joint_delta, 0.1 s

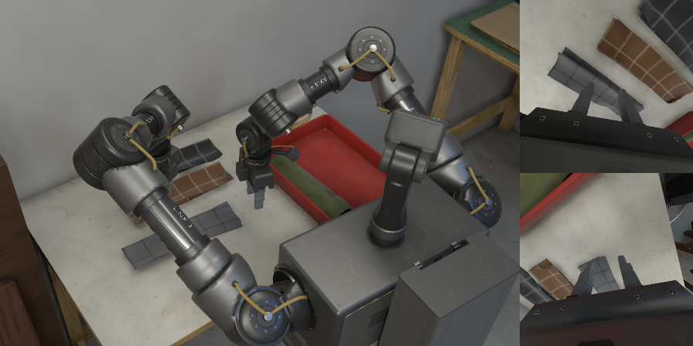R joints 127 -5 -112 102 -58 31 120, 440 25 110, 0 0 -100, -98 21 0, 42. L joints 127 21 -127 96 -64 31 7, 555 219 116, 0 0 -100, 44 -90 0, 44. Torso joints 575. Base. Camera -452 617 1212, 60 -40 -69, -53 -85 3

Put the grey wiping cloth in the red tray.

R508500483507523501407505 L501522498517492492470500
